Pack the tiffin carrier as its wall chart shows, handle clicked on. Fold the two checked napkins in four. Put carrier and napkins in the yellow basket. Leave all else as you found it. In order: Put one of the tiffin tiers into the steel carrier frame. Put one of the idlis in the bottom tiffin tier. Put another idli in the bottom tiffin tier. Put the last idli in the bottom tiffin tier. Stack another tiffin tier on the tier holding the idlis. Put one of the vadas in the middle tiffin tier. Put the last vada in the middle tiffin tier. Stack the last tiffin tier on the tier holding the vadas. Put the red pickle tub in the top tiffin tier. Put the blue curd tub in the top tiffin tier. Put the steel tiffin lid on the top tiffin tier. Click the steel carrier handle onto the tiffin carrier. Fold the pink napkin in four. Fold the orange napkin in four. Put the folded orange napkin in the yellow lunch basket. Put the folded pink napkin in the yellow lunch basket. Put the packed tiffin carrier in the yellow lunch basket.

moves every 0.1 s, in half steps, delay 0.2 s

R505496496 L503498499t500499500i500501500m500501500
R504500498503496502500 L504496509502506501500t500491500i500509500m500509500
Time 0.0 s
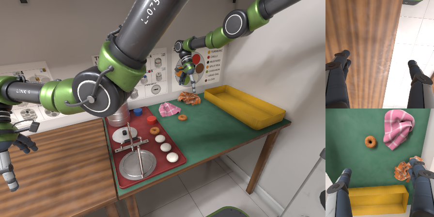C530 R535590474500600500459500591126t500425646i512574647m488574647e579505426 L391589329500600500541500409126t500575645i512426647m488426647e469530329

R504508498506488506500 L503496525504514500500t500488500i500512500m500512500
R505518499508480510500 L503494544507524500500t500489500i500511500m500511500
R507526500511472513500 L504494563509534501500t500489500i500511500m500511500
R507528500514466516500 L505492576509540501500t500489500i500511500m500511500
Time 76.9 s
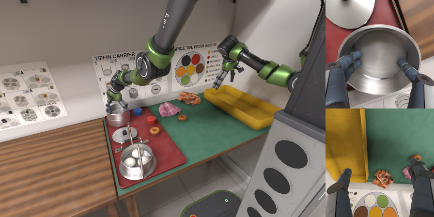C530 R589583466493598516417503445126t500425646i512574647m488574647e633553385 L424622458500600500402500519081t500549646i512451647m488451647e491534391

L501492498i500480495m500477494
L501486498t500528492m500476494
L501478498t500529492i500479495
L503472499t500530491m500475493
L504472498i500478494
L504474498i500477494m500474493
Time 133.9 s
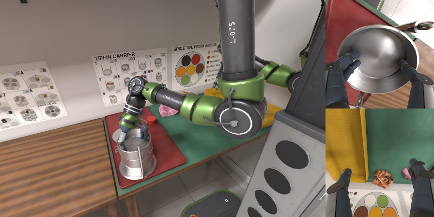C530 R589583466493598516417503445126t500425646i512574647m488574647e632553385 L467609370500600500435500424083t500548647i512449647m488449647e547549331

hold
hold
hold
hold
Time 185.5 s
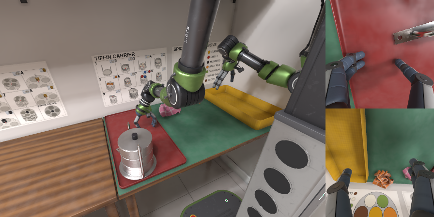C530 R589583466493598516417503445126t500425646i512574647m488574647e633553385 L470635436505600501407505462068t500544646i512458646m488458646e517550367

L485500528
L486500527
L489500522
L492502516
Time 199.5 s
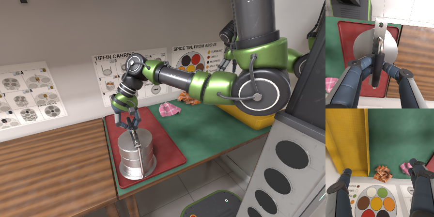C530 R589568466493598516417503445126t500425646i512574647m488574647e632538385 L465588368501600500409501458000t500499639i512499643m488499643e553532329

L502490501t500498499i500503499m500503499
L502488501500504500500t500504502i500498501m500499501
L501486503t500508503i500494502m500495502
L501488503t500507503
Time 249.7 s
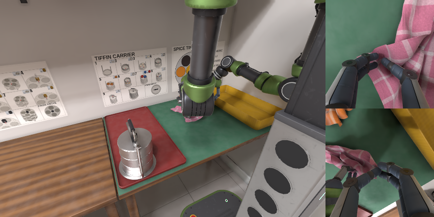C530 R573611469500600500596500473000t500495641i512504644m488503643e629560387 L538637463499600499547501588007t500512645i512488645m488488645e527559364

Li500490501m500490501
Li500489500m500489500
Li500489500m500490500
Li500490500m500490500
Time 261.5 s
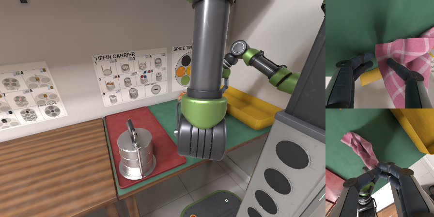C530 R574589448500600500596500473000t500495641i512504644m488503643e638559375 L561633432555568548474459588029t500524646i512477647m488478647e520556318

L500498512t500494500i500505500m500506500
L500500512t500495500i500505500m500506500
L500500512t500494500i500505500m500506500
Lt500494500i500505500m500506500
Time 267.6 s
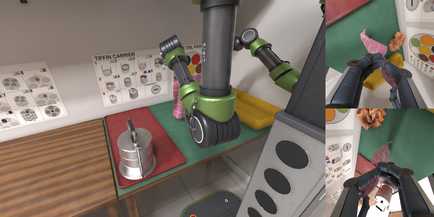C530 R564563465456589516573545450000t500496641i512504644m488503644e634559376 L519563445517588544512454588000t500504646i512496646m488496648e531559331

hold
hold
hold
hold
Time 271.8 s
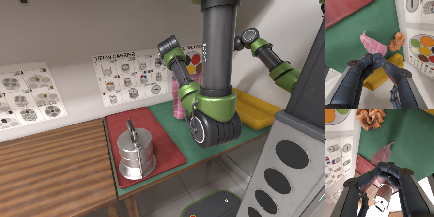C530 R566563466456589516573545450000t500496641i512504644m488503644e634559376 L518564444517588544512454588000t500504646i512496646m488496648e532559331

hold
hold
hold
hold
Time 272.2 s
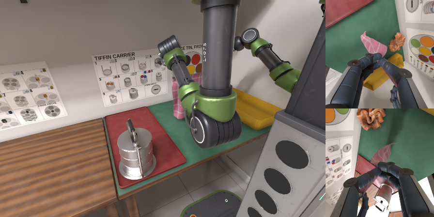C530 R566563466456589516573545450000t500496641i512504644m488503644e634559376 L518564444517588544512454588000t500504646i512496646m488496648e532559331

hold
hold
hold
hold
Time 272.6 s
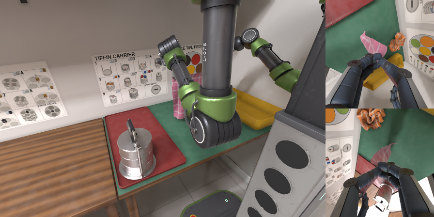C530 R566563466456589516573545450000t500496641i512504644m488503644e634559376 L518564444517588544512454588000t500504646i512496646m488496648e532559331

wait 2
R491502492 L489500491
R480504487 L479502485
R464506478 L465506476
R454506472 L456508473
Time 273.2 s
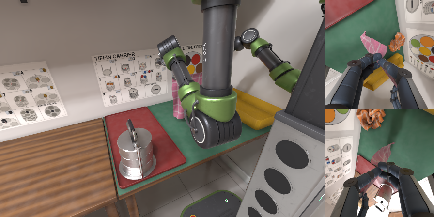C530 R565564465457589516573545449000t500496641i512504644m488503644e634559376 L517564444517588544512454588000t500504646i512496646m488496648e532559331

R447508468 L448508470
R445508467 L446508469
R445510467 L446508469
R445510467 L447510468
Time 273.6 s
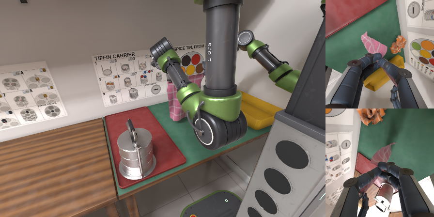C530 R558565461457589516573545449000t500496641i512504644m488503644e636559376 L510565440517588544512454588000t500504646i512496646m488496648e534559330

R445510467 L446510469
R444510468 L448510470
R443512475 L448514478
R446518486 L448518489
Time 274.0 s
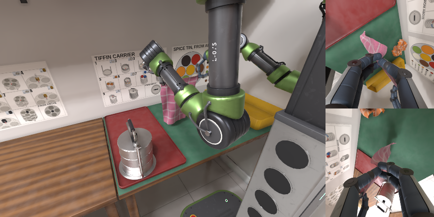C530 R548567456457589516574545449000t500496641i512504644m488503644e638559378 L501567435517588544512454588000t500504646i512496646m488496648e537559331

R450524505 L454524507
R460528523 L460530523
R470532538 L470532538
R476532546 L476532546
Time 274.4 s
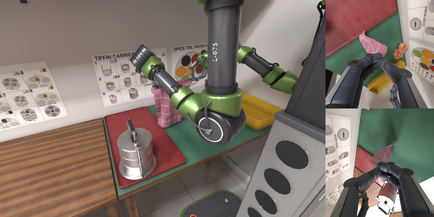C530 R540570455457589516574545450000t500496641i512504644m488503644e637560382 L493570434517588544512454588000t500504646i512496646m488496648e537559335

R481532550 L481530550
R483530551 L483530551
R486530550m500490496 L485530552
R485530552 L486530550
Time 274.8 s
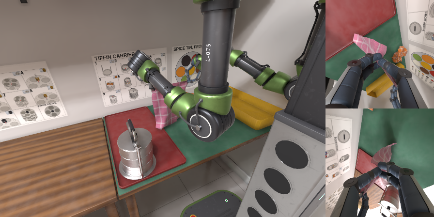C530 R535576462457589516574545449000t500496641i512504644m488503644e632560386 L488576442517588543512454588000t500504646i512496646m488496648e532560340

R485530552 L485530552
R487530553m500490495 L487528553
R487528553 L487528553
R487528553t500512494 L487528553
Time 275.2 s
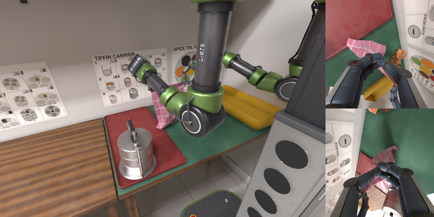C530 R532581471457589516574545450000t500495641i512504644m488503644e627561391 L485581451517588543512454588000t500504646i512496646m488496648e527561345

R487528553 L487528553
R487528553 L487528553
R487528553 L487528553
R485528552 L487528553
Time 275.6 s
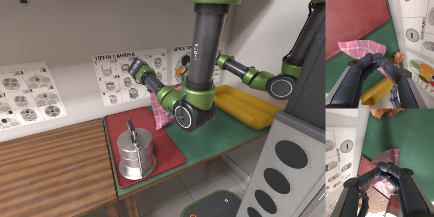C530 R530586480457589516573545450000t500495641i512504644m488503644e623560397 L483586460517588543512454588000t500504646i512496646m488496648e523560351

R485528552 L485528552
R487530553 L485528552
R487530553 L487528553
R485530552 L487528553
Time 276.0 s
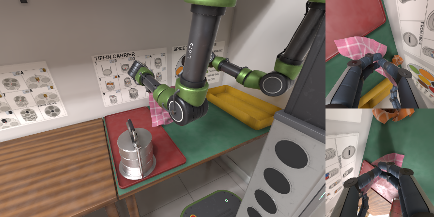C530 R527591489456589516573545449000t500495641i512504644m488503644e618559403 L480591469517588543512454588000t500504646i512496646m488496648e518560357

R485530552 L485530552
R485530552 L486530550
R485530552 L485530552
R486530550 L485530552
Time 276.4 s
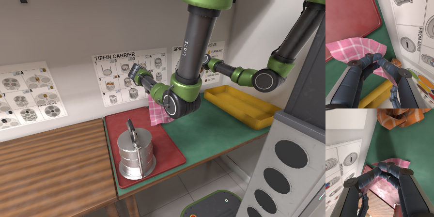C530 R524596498456589516573545449000t500495641i512504644m488503644e614558409 L478596478517588543512454588000t500504646i512496646m488496648e514558365

R485530552 L485530552
R486528550 L487530548
R488524542 L488524539
R494516529 L491516530
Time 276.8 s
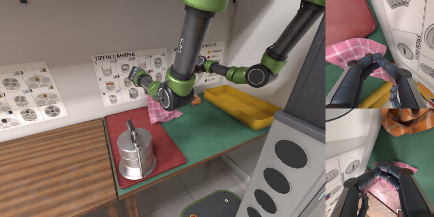C530 R522602507457589516573545449000t500495641i512504644m488503644e609555417 L475602487517588543512454588000t500504646i512496646m488496648e510555372

R498510515 L495508516
R499502506
hold
hold
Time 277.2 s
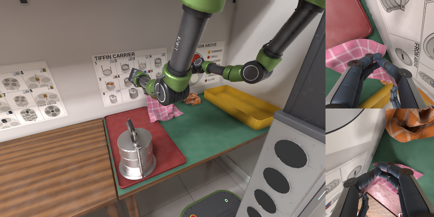C530 R520605512456589516573545449000t500496641i512504644m488503644e606553422 L473605492517588543512454588000t500504646i512496646m488496648e507553378

hold
hold
R497504501 L496504502
R491510504 L490508505
R481516507 L483516508
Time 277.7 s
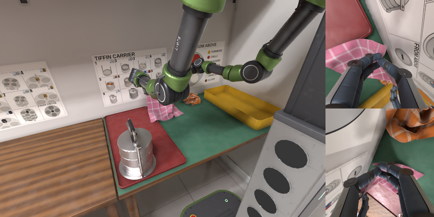C530 R520605512456589516573545449000t500496641i512504644m488503644e606553423 L473605492517588544512454588000t500504646i512496646m488496648e507553378

R476520509 L478522510
R475526506 L475528506
R479530499 L477530500
R491526488 L489528487
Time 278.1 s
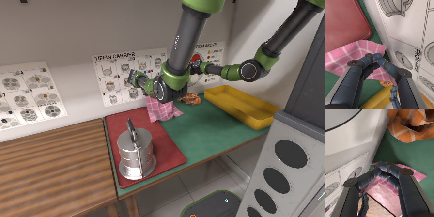C530 R517607513456589516573545449000t500496641i512504644m488503644e604551425 L471607493517588544512454588000t500504646i512496646m488496648e505552381

R503522476 L501522475
R512516465 L513514463
R517508461 L518508459
R519504458 L521504459
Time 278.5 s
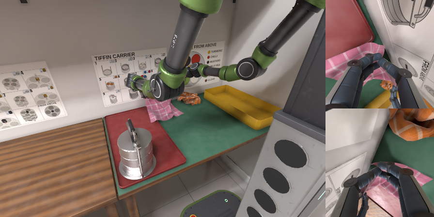C530 R515612512457589516573545449000t500495641i512504644m488503644e602550426 L468612492517588544512454588000t500504646i512496646m488496648e503551381

R521500459 L520500460
R520498460 L520498460
R520496460 L520498460
R521498459 L520500460
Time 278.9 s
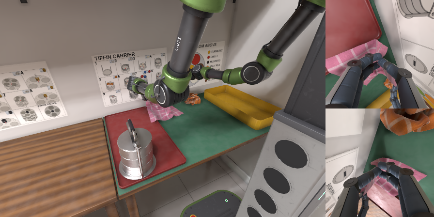C530 R518614506457589516573545449000t500496641i512504644m488503644e606553420 L471613486517588544512454588000t500504646i512496646m488496648e507554375

R521502459 L520502460
R520504460 L521506459
R520508460 L520508460
R518512462 L520510460
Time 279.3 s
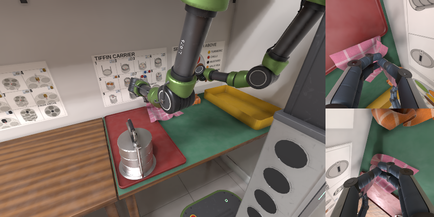C530 R521614500457589516573545449000t500496641i512504644m488503644e610556414 L474614479517588544512454588000t500504646i512496646m488496648e511557369

R518514462 L518512462
R518514462 L518514462
R517512464 L517514464
R514512469 L514512469
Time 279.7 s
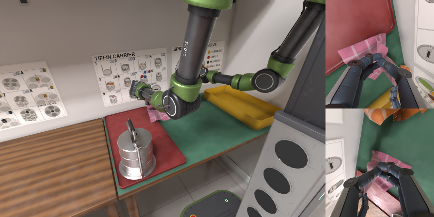C530 R524616493457589516573545449000t500496641i512504644m488503644e614558408 L477615473517588544512454588000t500504646i512496646m488496648e514558363

R512508477 L512508477
L508504486
L504502493
hold
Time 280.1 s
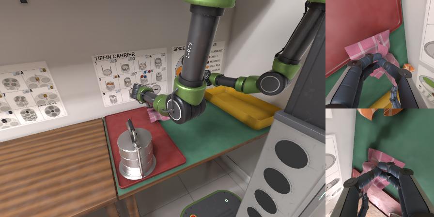C530 R526618488457589516573545450000t500496641i512504644m488503644e617559404 L479618468517588544512454588000t500504646i512496646m488496648e517559359

hold
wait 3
R504504493 L503502495
R505510489 L505506489
R507516481 L508512484
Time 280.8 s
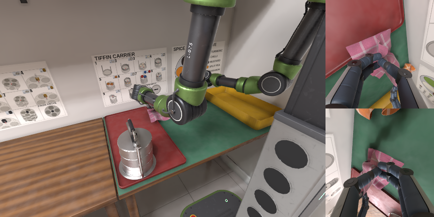C530 R526618488456589516573545449000t500496641i512504644m488503644e617559404 L480618467517588544512454588000t500504646i512496646m488496648e518559358

R509520477 L508514479
R508522475 L510518476
R508524475 L511518474
R507524476 L510520476
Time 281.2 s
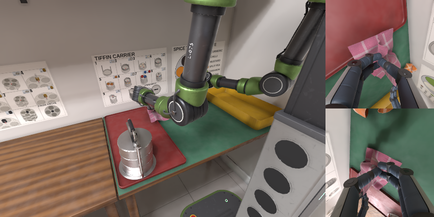C530 R527620485456589516573545449000t500496641i512504644m488503644e618560402 L480620465517588544512454588000t500504646i512496646m488496648e519560357

R510526476 L509518477
R509526477 L509520477
R508526479 L509520477
R507528481 L510520480
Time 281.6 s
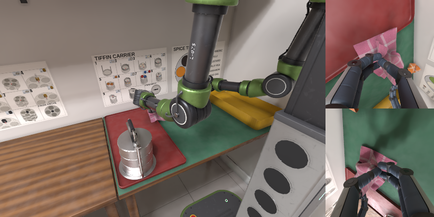C530 R528625482457589516573545449000t500496641i512504644m488503644e620560400 L482623461517588544512454588000t500504646i512496646m488496648e520560354

R509530482 L508518484
R508530484 L508520484
R507530485 L507520485
R506524487 L506516487
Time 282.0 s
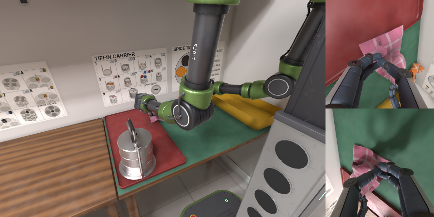C530 R530629478457589516573545449000t500496641i512504644m488503644e621560399 L483626458517588544512454588000t500504646i512496646m488496648e522560352

R505518489 L504510490
L503506495
L502502497
R501500498
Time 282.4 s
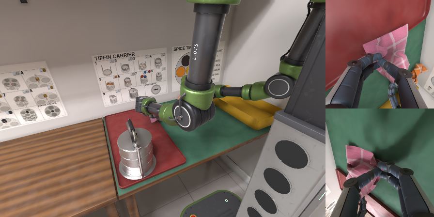C530 R530634477457589516573545449000t500496641i512504644m488503644e621560398 L484629456517588544512454588000t500504646i512496646m488496648e522560351

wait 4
R502498497t500509496i500491496m500493496 L502498497t500481489i500513493m500516491
R503496495t500498500i500502499m500504499 L501496494t500497495i500500497m500502496
R505494496t500484504i500515502m500516502 L501494494t500515499i500486500m500486498
R505494496t500480504i500519502m500520502 L501492494t500521500i500481501m500480499
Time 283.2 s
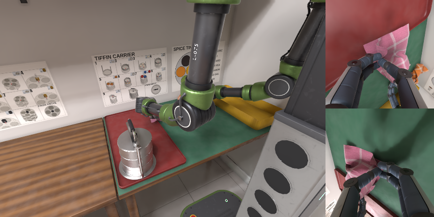C530 R530634476457589516573545449000t500495641i512504645m488503644e621560398 L484630456517588544512454588000t500504646i512496646m488496648e522560351

R505494496t500481503i500518502m500518502 L501492494t500523501i500481502m500479500
R505496496t500491501i500510501m500509501 L501494494t500512501i500489501m500488501
R505496496i500504500 Lt500504500i500496500m500496500
Lt500499500
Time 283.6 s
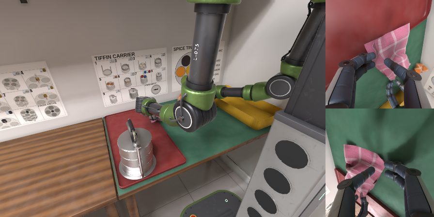C530 R531634475457589516573545449025t500478645i512520646m488521646e622560397 L484629455517588544512454588025t500522645i512480646m488480646e523560350

hold
hold
hold
hold
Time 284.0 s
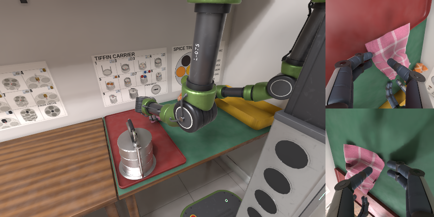C530 R532633475457589516573545449032t500475645i512524647m488524647e622560397 L484629455517588544512454588032t500525645i512476646m488476646e523560350

hold
R495492504 L497490501499508502500t500509500i500491500m500491500
R489486510 L495480504496516502500t500510500i500490500m500490500
R484476518502500501500 L488470512494526506500
R479472522 L484468514491532506500
R477468526 L483474516492538509500
R477468526 L485480517492538509500
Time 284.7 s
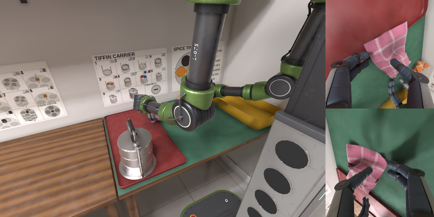C530 R530632477456588517573546450032t500475645i512524647m488524647e621560398 L483626455519589541519456588049t500534645i512468647m488467646e522560352

R473472528 L487488518494540510500
R472480530 L489494519494540510500
R470490531 L489498519495540509500
R469496532 L490502520495540509500
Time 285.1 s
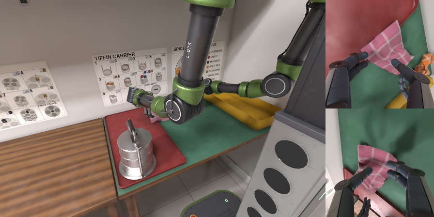C530 R526627481456588517573546450032t500475645i512524647m488524647e618560401 L481623458522592533539461583052t500535645i512466647m488466646e515559360

R469504532 L490502520495540509500
R469508532 L490502520496540510500
R469508532 L490502520495540511500
R467508534 L489504522495538511500
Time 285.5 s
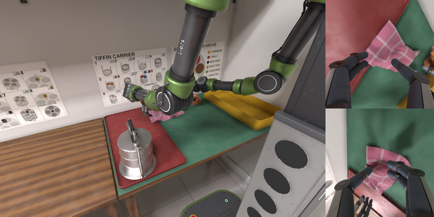C530 R521626487456588517573546450032t500475645i512524647m488524647e613558407 L479624461523594525559466573052t500535645i512466647m488466646e508556369

R469508532 L489504522494538510500
R469510532 L489504522495538509500
R470514531 L489504522495540509500
R472518527 L490502520496538510500
